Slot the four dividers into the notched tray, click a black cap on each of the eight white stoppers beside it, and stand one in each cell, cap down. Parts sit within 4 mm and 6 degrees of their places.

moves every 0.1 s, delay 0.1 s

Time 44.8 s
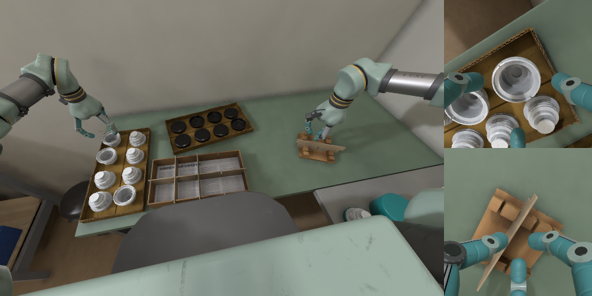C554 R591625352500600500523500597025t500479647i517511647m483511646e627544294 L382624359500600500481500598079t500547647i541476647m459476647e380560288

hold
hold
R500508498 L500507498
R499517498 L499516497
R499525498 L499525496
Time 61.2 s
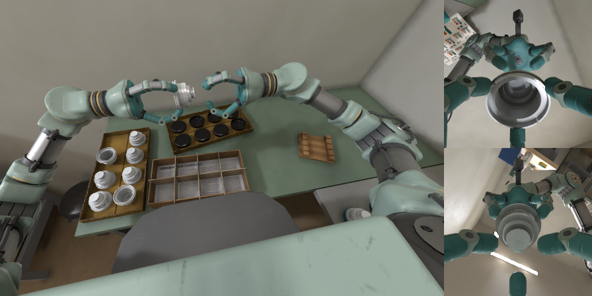C554 R488567338402500481519500402038t500471635i523513631m477513631e603585311 L470567334598500519481500598061t500538646i533480646m467480646e380598268

R495499497t500499497
R485498495
R477498493500499500500
R474498493
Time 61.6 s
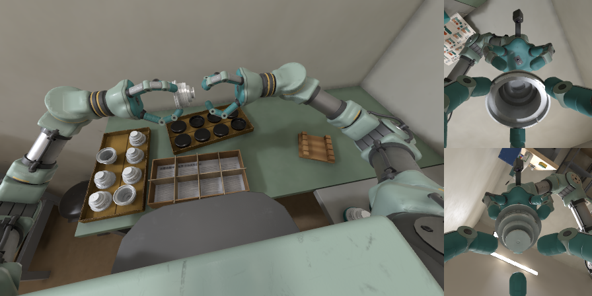C554 R487567338402500481519500402043t500470633i525515632m475514632e602585312 L470567334598500519481500598061t500538646i533480646m467480646e380598269

R479498494
hold
R495498497
hold
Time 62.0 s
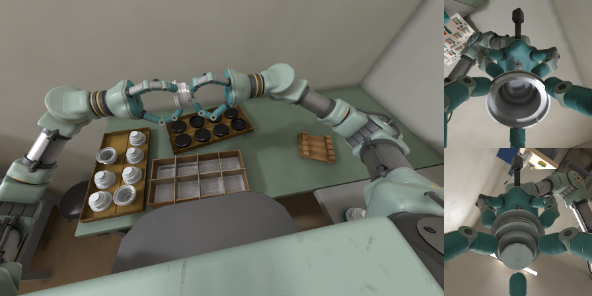C554 R480567336402500480520500402043t500470633i526515632m475515632e598586315 L470567334598500519481500598061t500538646i533480646m467480646e380598268

hold
R500499499
Rt500505500i498498501m502499501
Rt500512500i490494501m510494501
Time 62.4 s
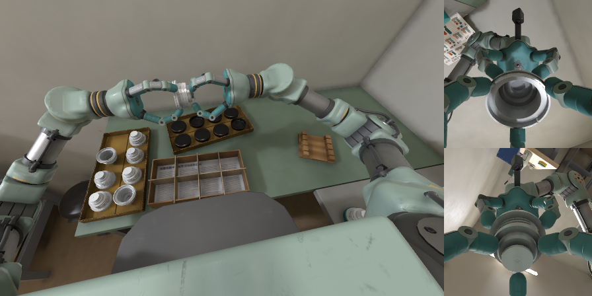C554 R479567336402500481519500402043t500471633i526515632m475515632e597586315 L470567334598500519481500598061t500538646i533480646m467480646e380598268

Rt500505500i494497500m505497500
Rt500502498i496498497m504498497
Rt500501497
Rt500504498i497498498m504498498
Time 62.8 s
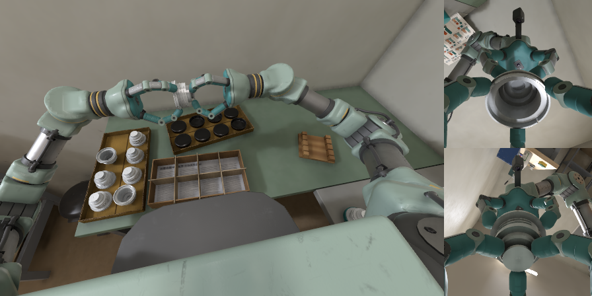C554 R479567336402500481519500402030t500477632i520511632m480511632e597586315 L470567334598500519481500598061t500538646i533480646m467480646e380598268

Ri497498499
Rt500504499i497498499m503498499
Rt500504499i496498498m504498498
Rt500505499i495497498m505497498
Rt500505498i494497497m506496497
Rt500506498i494496497m506496497
Rt500506497i493496496m507496496
Ri492495496m508495496
R500498497
Rt500507496i491495495m509494495 Lt500475492i467521483
hold
